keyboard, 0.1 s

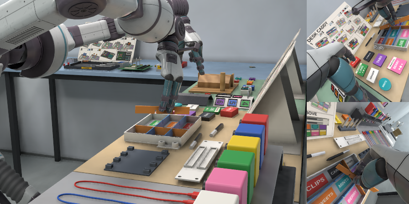R 36 315 1263, -20 98 -1, 7 0 -100, 0, tips 22 48 153, 30 66 155, 6 67 154. L 133 251 1585, 0 100 1, -57 -1 82, 85, tips 21 14 152, 21 -129 153, 9 -54 93. Base. Camera 406, 0 23 97, 100 2 0

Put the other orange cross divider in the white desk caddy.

R> d4 f2 w10 e6
